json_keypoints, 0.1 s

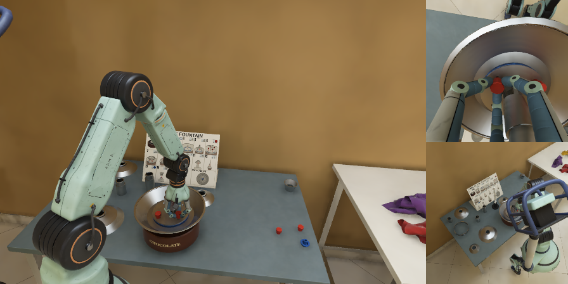R 353 -173 152, 0 0 -100, 38 92 0, 19, tips 0 -17 146, 16 9 146, -16 9 146. Base. Camera -441 -356 913, 88 6 -47, 9 -100 4
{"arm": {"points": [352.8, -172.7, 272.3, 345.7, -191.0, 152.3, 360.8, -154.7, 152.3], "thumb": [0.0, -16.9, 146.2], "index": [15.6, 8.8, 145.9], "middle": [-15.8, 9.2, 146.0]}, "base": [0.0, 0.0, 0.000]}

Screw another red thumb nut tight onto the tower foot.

{"arm": {"points": [352.8, -172.5, 267.5, 348.5, -184.2, 147.5, 358.1, -161.3, 147.5], "thumb": [0.0, -2.9, 139.3], "index": [-1.7, -1.1, 136.0], "middle": [1.4, -2.4, 136.0]}, "base": [-0.1, -0.1, 0.000]}
